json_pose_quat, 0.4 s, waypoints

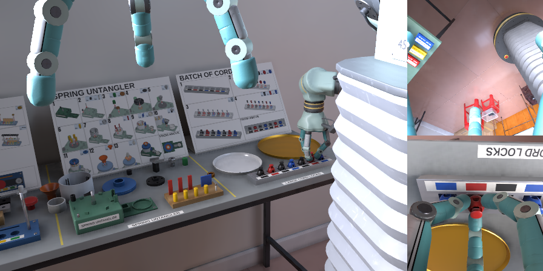R 45 -532 39, 0 0 -100, 98 -22 0, 16, tips 0 -15 147, 15 9 147, -14 8 147. L 538 260 497, 0 0 -100, 0 -100 0, 142, tips 0 82 147, 71 -41 147, -71 -41 147. Base. Camera 536 581 553, -12 -93 -34, -99 15 -5
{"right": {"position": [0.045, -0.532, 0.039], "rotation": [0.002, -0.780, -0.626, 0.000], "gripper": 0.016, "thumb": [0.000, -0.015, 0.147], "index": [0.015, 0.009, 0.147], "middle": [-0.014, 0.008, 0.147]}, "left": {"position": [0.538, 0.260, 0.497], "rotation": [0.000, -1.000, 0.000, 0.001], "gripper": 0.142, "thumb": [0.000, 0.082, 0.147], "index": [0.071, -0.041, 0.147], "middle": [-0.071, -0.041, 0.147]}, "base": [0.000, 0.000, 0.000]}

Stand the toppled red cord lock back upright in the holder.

{"right": {"position": [0.045, -0.532, 0.032], "rotation": [0.001, -0.780, -0.626, 0.000], "gripper": 0.002, "thumb": [0.000, -0.011, 0.145], "index": [0.010, 0.006, 0.144], "middle": [-0.010, 0.006, 0.144]}}
